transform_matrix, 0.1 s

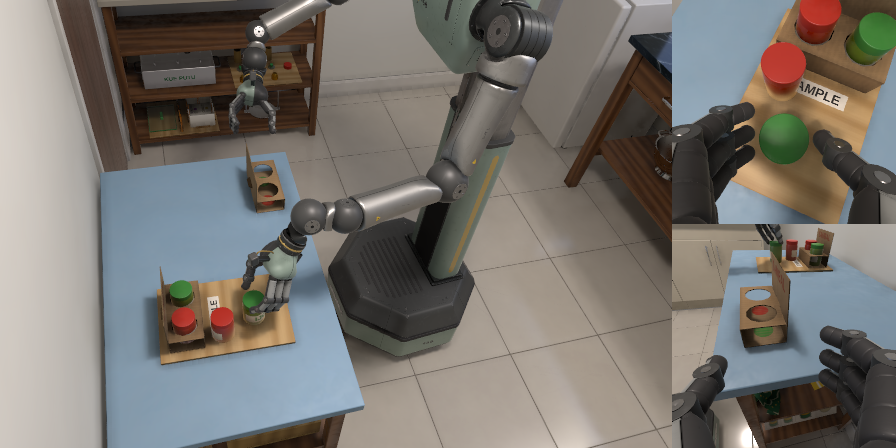R 545 -179 884, 28 90 -33, 96 -26 11, 87, tips 0 -64 146, 23 41 146, 0 41 146, -23 41 147. L 683 399 895, 54 14 -83, 23 -97 -1, 54, tips 0 37 145, 23 -35 147, 0 -35 147, -23 -35 147. Base. Camera 859 1120 2007, -29 -59 -75, -94 34 9
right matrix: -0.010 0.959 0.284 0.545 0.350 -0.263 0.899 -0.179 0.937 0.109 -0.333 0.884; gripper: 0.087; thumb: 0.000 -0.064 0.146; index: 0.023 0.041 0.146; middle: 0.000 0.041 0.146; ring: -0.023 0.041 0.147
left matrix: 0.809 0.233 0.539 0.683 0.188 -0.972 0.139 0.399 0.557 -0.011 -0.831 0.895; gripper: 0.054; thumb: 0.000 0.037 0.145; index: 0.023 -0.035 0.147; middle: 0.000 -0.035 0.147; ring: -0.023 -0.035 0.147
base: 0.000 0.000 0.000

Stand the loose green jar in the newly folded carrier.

right matrix: -0.011 0.959 0.284 0.545 0.348 -0.263 0.900 -0.179 0.937 0.109 -0.331 0.884; thumb: 0.000 -0.065 0.146; ring: -0.023 0.040 0.147
left matrix: 0.808 0.233 0.541 0.683 0.187 -0.972 0.139 0.399 0.558 -0.011 -0.830 0.881; gripper: 0.045; thumb: 0.000 0.035 0.145; index: 0.023 -0.034 0.147; middle: 0.000 -0.034 0.147; ring: -0.023 -0.034 0.147
